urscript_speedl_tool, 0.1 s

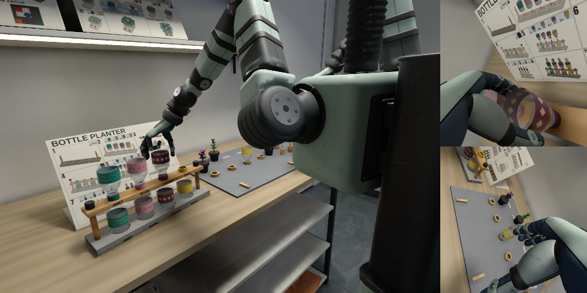R 373 85 902, -1 100 1, -96 -1 28, 81, tips 13 -10 103, 18 89 104, 3 90 105, -11 90 102. L -205 215 689, -1 100 -1, 99 1 14, 66, tips 13 0 105, 20 -79 106, 5 -79 106, -8 -34 56. Base. Camera 1218, -2 28 96, 100 5 0

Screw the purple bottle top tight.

speedl(in_tool([0.000, 0.000, 0.000, 0.00, 0.00, 0.00]), a=5) # right
rq_move(0) # right
set_thumb([0.000, 0.000, 0.000]) # right
set_index([0.000, 0.000, 0.000]) # right
set_middle([0.000, 0.000, 0.000]) # right
set_ring([0.000, 0.000, 0.000]) # right
speedl(in_tool([0.001, -0.004, 0.002, 0.01, 0.02, -2.01]), a=5) # left
rq_move(45) # left
set_thumb([0.000, 0.000, 0.000]) # left
set_index([0.000, 0.000, 0.000]) # left
set_middle([0.000, 0.000, 0.000]) # left
set_ring([0.000, 0.000, 0.000]) # left
set_base([0.000, 0.000, 0.00])
